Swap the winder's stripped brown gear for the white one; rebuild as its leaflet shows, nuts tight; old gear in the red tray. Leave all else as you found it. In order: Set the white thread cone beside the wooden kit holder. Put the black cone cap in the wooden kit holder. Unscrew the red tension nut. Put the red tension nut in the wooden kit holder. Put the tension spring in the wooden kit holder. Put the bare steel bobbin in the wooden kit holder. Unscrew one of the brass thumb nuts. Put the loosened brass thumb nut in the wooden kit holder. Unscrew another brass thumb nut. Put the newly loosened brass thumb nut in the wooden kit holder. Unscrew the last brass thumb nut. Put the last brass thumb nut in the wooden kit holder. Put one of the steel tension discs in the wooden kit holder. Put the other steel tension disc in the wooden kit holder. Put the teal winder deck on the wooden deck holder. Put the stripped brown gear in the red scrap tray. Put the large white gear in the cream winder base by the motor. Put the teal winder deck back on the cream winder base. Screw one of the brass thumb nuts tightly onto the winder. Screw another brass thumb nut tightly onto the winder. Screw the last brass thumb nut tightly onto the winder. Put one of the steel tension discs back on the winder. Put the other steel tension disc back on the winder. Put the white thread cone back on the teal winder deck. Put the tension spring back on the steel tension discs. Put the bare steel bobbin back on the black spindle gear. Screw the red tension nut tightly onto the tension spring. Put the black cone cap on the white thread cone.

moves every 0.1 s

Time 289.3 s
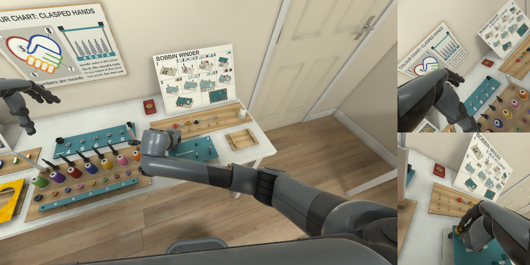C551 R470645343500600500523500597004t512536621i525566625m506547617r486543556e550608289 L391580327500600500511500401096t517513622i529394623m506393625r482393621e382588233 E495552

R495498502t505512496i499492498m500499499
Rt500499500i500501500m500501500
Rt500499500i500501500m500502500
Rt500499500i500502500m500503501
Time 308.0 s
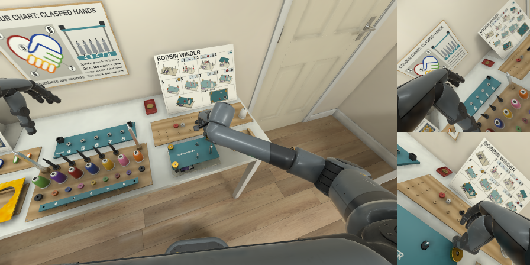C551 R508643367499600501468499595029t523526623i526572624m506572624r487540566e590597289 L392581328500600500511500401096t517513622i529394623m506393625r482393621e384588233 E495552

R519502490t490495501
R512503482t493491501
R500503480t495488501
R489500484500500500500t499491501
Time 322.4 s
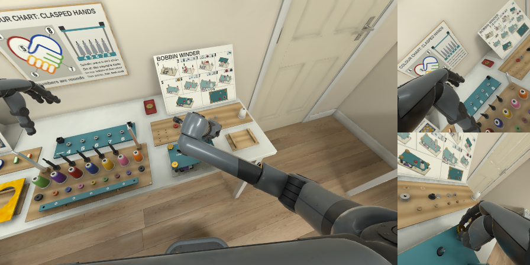C551 R510644356500600500563500578003t518535622i525568625m506543614r486543557e568610285 L391580328500600500511500401096t517513622i529394623m506393625r482393621e383588234 E495552

Rt510534482i498475491
Rt504512496i499491498
Rt500499500i500501500
Rt500499500i500501500m500502500
Rt501500500i500502500
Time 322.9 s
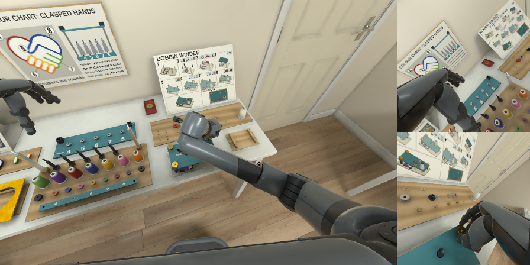C551 R510644356500600500563500578008t516531623i525569625m506543614r486543557e568610285 L391580327500600500511500401096t517513622i529394623m506393625r482393621e383588233 E495552

Rt502500499i500503500m500503500
Rt502496499i501506500m500509503r500499502
R501500500t501494500i500504500m500516507r500499505
Rt500494501i500501500m500517508r500499505
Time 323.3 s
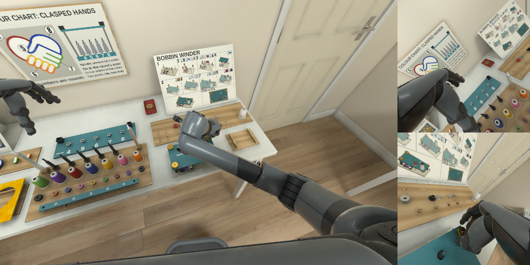C551 R510644357500600501563500578019t518527622i526574625m506551617r487542559e568610285 L392580327500600500511500401096t517513622i529394623m506393625r482393621e383588233 E495552

Rt499497501i500497500m500518508r500499505
R501502500499497500500i500496499m500518507r500499505
R502503500499479500500t499501500i500496499m500519507r500499504
R503505501499460500500m500519507r500499503
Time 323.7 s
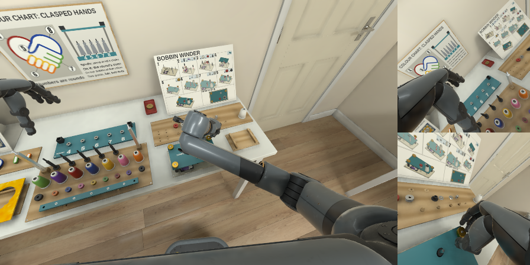C551 R510643357500600500552500585025t517524623i526570624m506562621r487541565e572609285 L392581327500600500511500401096t517513622i529394623m506393625r482393621e384588233 E495552

R503506500499451500500m500519507e552485493
R503507500499449500500m500520507e551478495
R503508500499449500500m500520507e546474497
R502508501498449501500m500514505
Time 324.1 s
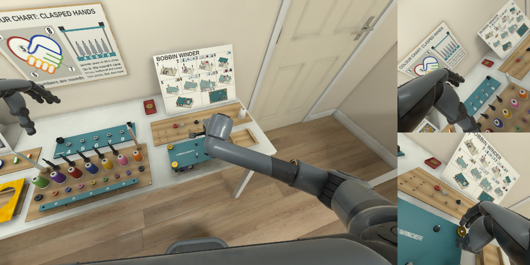C551 R510644357501600500480500598033t517525623i526569624m506579628r487540567e592600284 L391580327500600500511500401096t517513622i529394623m506393625r482393621e383588233 E495552

R501501501499449501500m500493498
R502498499500453501500m500488496
R502498499500471502500m500490497
R501499500500489502500m500495499
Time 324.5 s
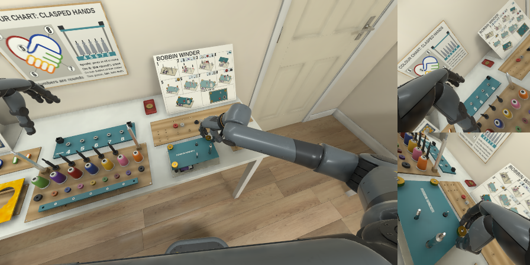C551 R511644357500600501426500567029t517525623i526569624m506571625r487540567e602587288 L391580327500600500511500401096t517513622i529394623m506393625r482393621e383588233 E495552

hold
hold
Rt500502500i500498500m500497500
Rt500504500i500496500m500495500
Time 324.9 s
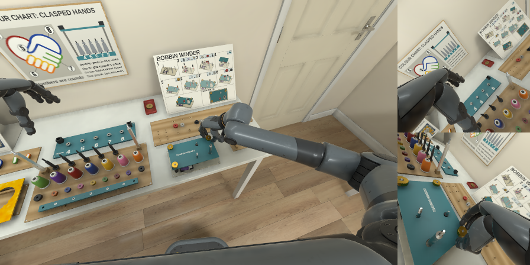C551 R511644356499600500424499566027t517525623i526569624m506569625r487540567e602587288 L392580327500600500511500401096t517513622i529394623m506393625r482393621e383588233 E495552

Rt500504500m500494500
Rt500504500i500501500m500494500
Rt500504500m500500499
Rt500504500
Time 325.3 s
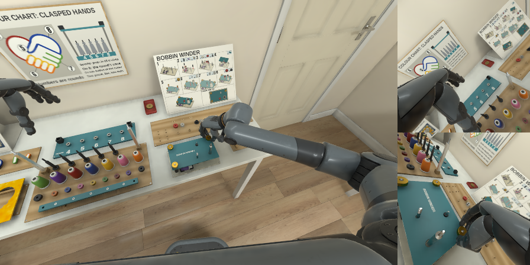C551 R511644356499600500425499566020t517529624i525568624m506564625r487540567e602587288 L392580327500600500511500401096t517513622i529394623m506393625r482393621e383588233 E495552

Rt502517495i499491498m500489496r500500499
Rt504533485i498481494m500479491r500500497
R500500500500503500500t504533484i498481494m500479491
R499500500500514499500i498481494m500480491r500500497
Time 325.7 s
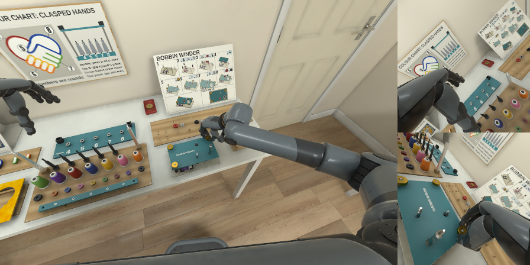C551 R511644356499600500426499567015t517533623i525566624m506563624r487540564e602587287 L392580327500600500511500401096t517513622i529394623m506393625r482393621e383588233 E495552

R499499499500525499500r500500497
R499499499500531500500t506535482i498481493m500480490r500500497
R500499500500530500500t508539479i498480492m500476488r500500497
R501499500500519500500t512543475i498479491m500473485r500500497
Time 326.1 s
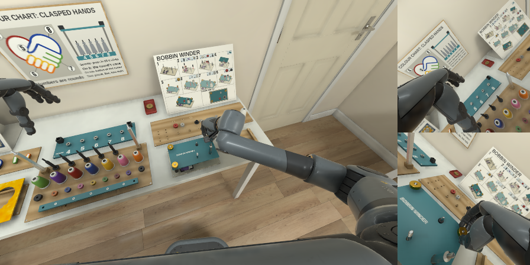C551 R511644356499600500459500591014t511533622i525563624m506564625r487540561e597597283 L392580327500600499511499401096t517513622i529394623m506393625r482393621e383588233 E495552

Rt514545473i498478491m500472484
Rt515545473r500501498
R501499500m500473485
R501499500500504499500
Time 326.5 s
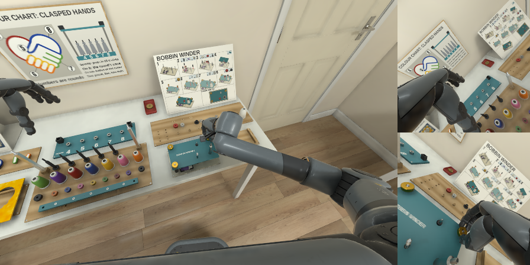C551 R511644356499600500464500593013t510533622i525563624m506563625r487541558e596598283 L392580327500600500511500401096t517513622i529394623m506393625r482393621e383588233 E495552

R500499500500517499500t516544473r500501499e489508501
R500499500500529500500
R498499499500521501500t516544472i498476489m500477487r500501499
R496498499500508500500t515543473i498473488m500483490r500501499
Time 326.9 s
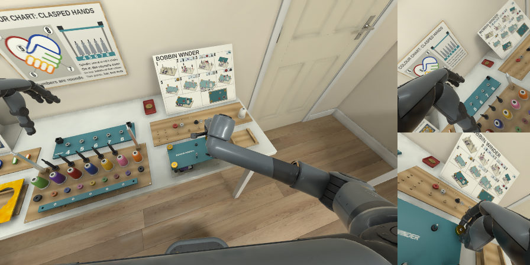C551 R511645356500600500491500600007t513535621i525566625m506551621r487542557e590602282 L391580327500600499511500401096t517513622i529394623m506393625r482393621e383588233 E495552

Rt514543474i497469487m500491495
R494498501i497467487m500490495 L498501500
Rt511534483i498475491m500493496 L498501500
Rt504513496i499491498m500498498
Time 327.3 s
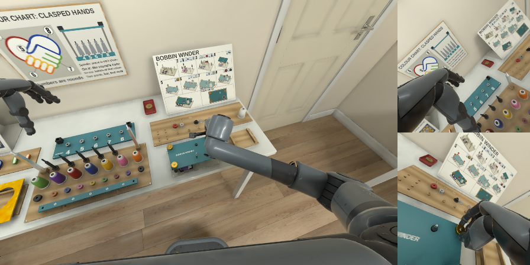C551 R511644356500600500494500600003t513536622i525567625m506545618r486543556e589603283 L391580327500600500511500401096t517513622i529394623m506393625r482393621e382588233 E495552

Rt500500499i500501499m500502499
Rt500500499i500502499
Rt500499499i500502499m500504500
R495499500i500502500m500504501 L499500501
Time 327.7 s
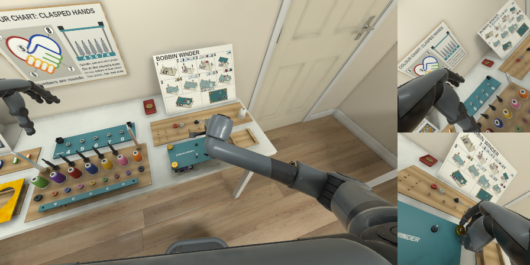C551 R511644356500600500494500600008t513533621i526569624m506545616r486543556e589603283 L391580327500600500511500401096t517513622i529394623m506393625r482393621e383588233 E495552

Rt501495500i500505500m500512503r500499502
Rt503488501i501508500m500526507r500499505
Rt504488502i501505500m500532508r500499505
Rt503493502i500501500m500534508r500499505 L499501501
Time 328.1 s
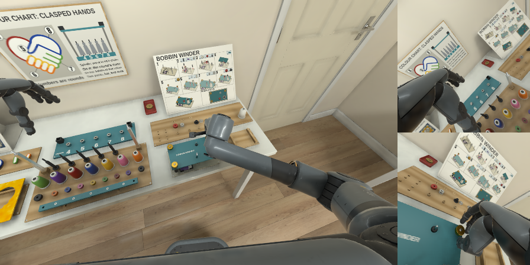C551 R511644357500600500494500600030t515523622i526576625m506564621r487542560e589603283 L391580327500600500511500401096t517513622i529394623m506393625r482393621e382588233 E495552

R496500501t501498501i500497500m500518504r500499505
R500489500i500496500m500499501r500499505
R502478499m500491500 L502499500
R502472499
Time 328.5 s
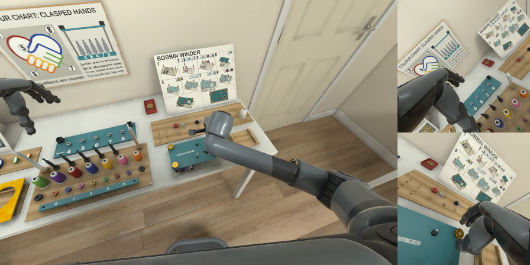C551 R511639356500600500493500600037t517521623i526572624m506576625r487540566e590602284 L392580328500600499511499401096t517513622i529394623m506393625r482393621e383588233 E495552

R500471500m500496500
R499473500m500498500e501491509
R500476500
R500486500
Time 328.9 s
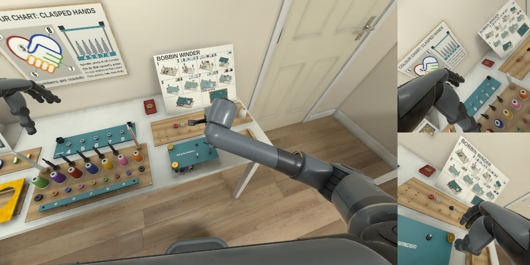C551 R511628356500600500493500600034t517521623i526572624m506572625r487540567e591599287 L392580328500600500511500401096t517513622i529394623m506393625r482393621e383588233 E495552

R500495500
R499499500 L499500499
L499500499
hold
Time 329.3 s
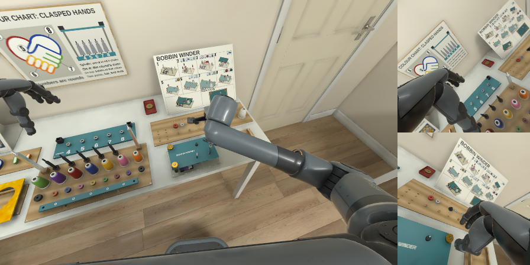C551 R511626356500600500493500600034t517521623i526572624m506572625r487540567e590599287 L391580327500600500511500401096t517513622i529394623m506393625r482393621e383588233 E495552

hold
Rt500499501i500502501m500499500
Rt500492501i501510502m500491495
Rt500480502i502521502m500476477
Rt500472499i502527499m500476463
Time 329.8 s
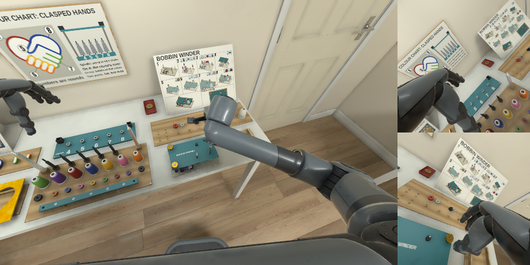C551 R511626356500600500493500600043t516512625i527583627m506560617r487540567e590599287 L391580327500600500511500401096t517513622i529394623m506393625r482393621e383588233 E495552

Rt500475497i502522497m500485463
Rm500495477
Rm500497490
Rm500499494
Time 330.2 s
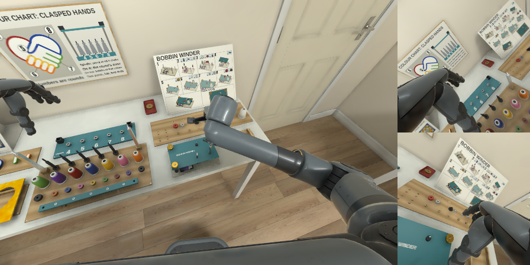C551 R511626356500600500493500600069t516488622i529605624m506544579r487540567e590599287 L391580327500600500511500401096t517513622i529394623m506393625r482393621e383588233 E495552

Rt501499500
Rt501505501i500499500
R501503508500498500500t500511501i499494501m500500499
R503508519500497500500t500514501i499489501
